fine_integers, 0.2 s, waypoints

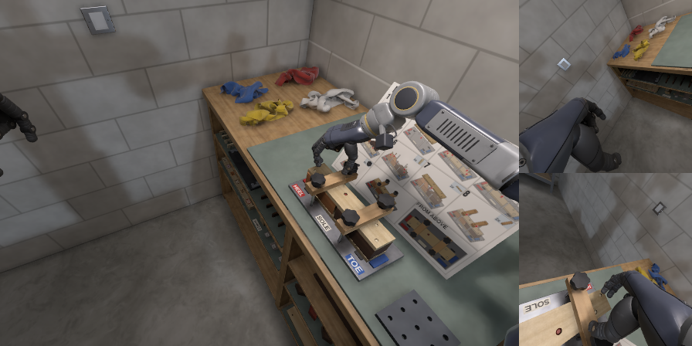R 581 -193 139, 0 0 -100, 46 89 0, 53, tips 21 11 125, 24 79 125, 7 80 125, -10 40 66, -21 39 60. L 401 382 342, 0 0 -100, -100 0 0, 44, tips 15 -6 124, 15 -87 125, 6 -44 74, -10 -40 66, -21 -39 59. Base. Head 0 46. Camera 111 0 592, 69 0 -72, 0 -100 0
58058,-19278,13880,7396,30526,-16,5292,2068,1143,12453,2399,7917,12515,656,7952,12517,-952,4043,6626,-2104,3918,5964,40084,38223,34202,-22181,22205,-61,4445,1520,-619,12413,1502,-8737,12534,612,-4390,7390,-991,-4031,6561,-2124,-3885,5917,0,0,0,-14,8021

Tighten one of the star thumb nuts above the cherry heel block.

60446,-19944,13884,7540,30511,-82,4552,1405,1889,12451,2400,7898,12513,620,7981,12510,-954,4051,6551,-2084,3914,5962,40219,38278,34148,-22262,22289,-69,4540,1519,-616,12409,1493,-8742,12580,613,-4391,7400,-997,-4036,6540,-2092,-3887,5917,-4,8,5,-60,8042
